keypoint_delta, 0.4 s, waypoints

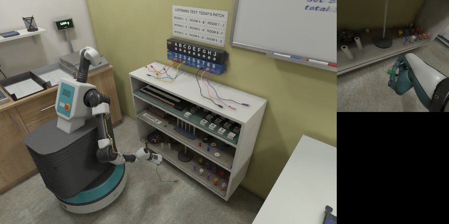R -125 1296 1135, -4 93 37, 100 5 -1, 0, tips 17 36 106, 19 57 108, 6 46 62, -10 43 56, -22 42 51. Base. Camera 1549, -2 58 81, 100 3 0

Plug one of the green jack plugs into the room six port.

R493474482489500494480499500t502509497i501492495m500500500r500500500l501499501 B500500500
